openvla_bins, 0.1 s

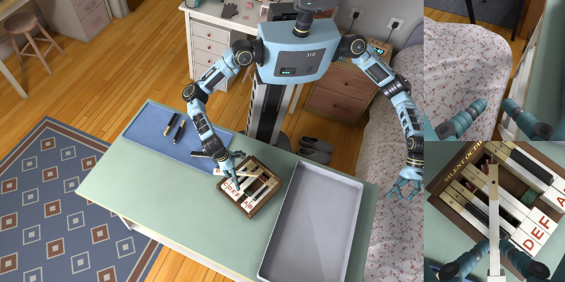R 105 130 1297, 46 53 71, -11 83 -54, 112, tips 19 -88 118, 19 88 118, -19 12 132, -19 -12 132. L 784 229 1201, -8 98 19, -99 -9 6, 112, tips 19 88 119, 19 -88 119, -19 -17 132, -19 17 131. Base. Camera 1254, 0 -55 -83

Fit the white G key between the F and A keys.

134 131 126 128 119 116 255 128 128 128 128 128 128 128 128 128 128 128 128 128 128 128 128 128 128 255 128 128 128 128 128 128 128 128 128 128 128 128 128 128 128
